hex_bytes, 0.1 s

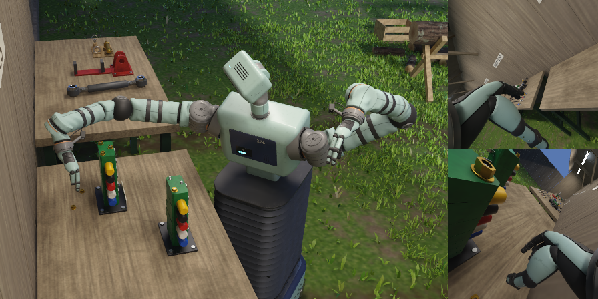R -464 1018 1468, 0 100 2, 45 2 -89, 31, tips 12 10 104, 13 69 105, 5 37 62. L 345 757 1262, -15 94 -30, 43 33 84, 81, tips 13 11 103, 20 -88 105, 5 -90 105. Base. Camera 1157, 2 51 86, 100 -4 0

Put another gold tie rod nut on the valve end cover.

7E87608DC8067ED7B19F0800800800800800800800800800800800800800800800000800800800800800800800800800800800800
